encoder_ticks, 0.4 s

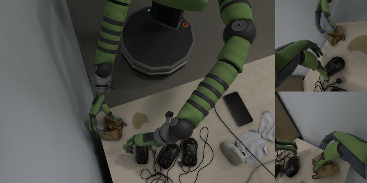R joints -38 80 -40 69 -21 -17 97, 864 116 79, 33 64 -69, 92 -38 9, 73, tips 15 -3 144, 23 84 144, 6 85 144. L joints 27 73 47 48 -36 40 -77, 896 284 80, 35 10 -93, -42 91 -6, 78, tips 15 6 144, 23 -87 144, 6 -87 143. Torso joints 443. Camera 922 276 945, -27 -14 -95, -44 90 0
1613,2959,1591,2838,1805,1851,3157,73,15,-3,144,23,84,144,6,85,144,2357,2876,2585,2596,1634,2504,1177,78,15,6,144,23,-87,144,6,-87,143,443

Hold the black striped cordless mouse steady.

1632,3016,1584,2809,1845,1819,3142,73,15,-3,144,23,84,144,6,85,144,2361,2920,2577,2576,1632,2479,1155,78,15,6,144,23,-88,144,6,-87,144,443
